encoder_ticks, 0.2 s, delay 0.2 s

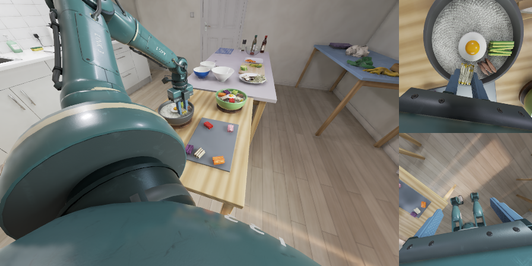R joints 134 23 -103 88 -50 97 -117, 410 -73 350, 0 0 -100, 0 -100 0, 110. L joints -14 126 -27 93 -47 53 81, 346 567 93, 1 0 -100, 99 13 1, 27. Torso joints 350. Base. Head 53 43. Camera 79 67 463, 44 59 -68, 80 -60 0
3575,2305,880,3048,1481,3156,720,110,1887,3481,1746,3106,1509,2651,2971,27,350,0,0,2048,2656,2537

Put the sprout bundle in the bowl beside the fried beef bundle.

3575,2305,880,3047,1481,3156,720,110,1872,3472,1750,3105,1502,2637,2974,25,350,0,0,2048,2655,2537
